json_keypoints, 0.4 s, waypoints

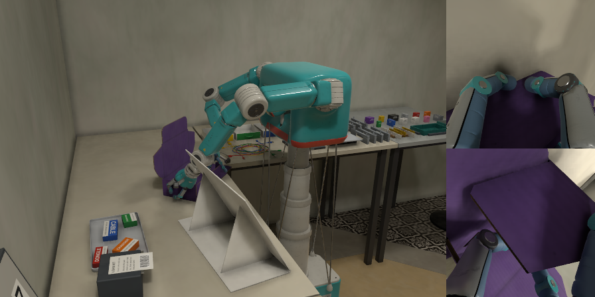R 432 -48 861, 54 64 -55, 35 42 84, 0, tips 0 -7 122, 98 0 107, 0 4 122, -88 0 113. L 593 96 842, 44 -43 -79, 90 14 42, 20, tips 0 15 120, 16 0 123, 0 -18 122, -18 0 123. Base. Camera 837 1508 1538, -28 -90 -34, -95 31 -1
{"right": {"points": [366.6, -124.4, 926.0, 428.4, -52.1, 852.2, 435.5, -43.8, 868.9], "thumb": [0.0, -6.8, 122.2], "index": [97.6, 0.0, 107.2], "middle": [0.0, 3.6, 122.2], "ring": [-88.2, 0.0, 112.7]}, "left": {"points": [540.3, 147.6, 937.0, 610.5, 98.4, 850.7, 575.1, 93.1, 834.0], "thumb": [0.0, 15.3, 120.2], "index": [15.5, 0.0, 122.9], "middle": [0.0, -17.6, 121.5], "ring": [-18.4, 0.0, 123.1]}, "base": [0.0, 0.0, 0.000]}

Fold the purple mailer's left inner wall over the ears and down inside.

{"right": {"points": [369.7, -124.7, 925.3, 431.1, -52.3, 851.2, 438.1, -43.9, 867.9], "thumb": [0.0, -4.6, 120.6], "index": [98.7, 0.0, 105.8], "middle": [0.0, -0.3, 120.5], "ring": [-85.9, 0.0, 114.1]}, "left": {"points": [538.5, 150.7, 914.1, 603.2, 97.6, 827.4, 582.4, 93.9, 817.3], "thumb": [0.0, 16.2, 120.1], "index": [15.4, 0.0, 123.0], "middle": [0.0, -10.0, 122.6], "ring": [-18.8, 0.0, 123.1]}, "base": [0.2, 0.0, 0.000]}
